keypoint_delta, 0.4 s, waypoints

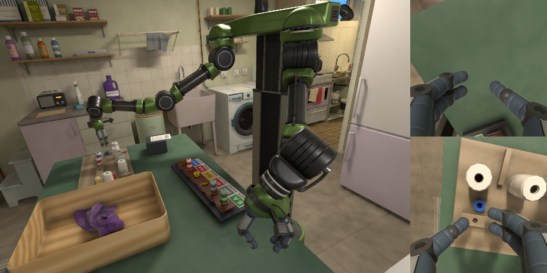R -608 442 1093, 1 100 0, 65 0 -76, 26, tips 0 -22 146, 12 21 147, -12 21 147. L 106 416 356, 0 100 0, -100 0 2, 30, tips 0 24 145, 12 -23 147, -12 -23 147. Base. Camera 529, -3 38 93, 100 7 0

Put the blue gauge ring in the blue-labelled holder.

R505556502495500502501500495t500500500i500500500m500500500 L500500500t500500501i500500500m500500500 B500500500
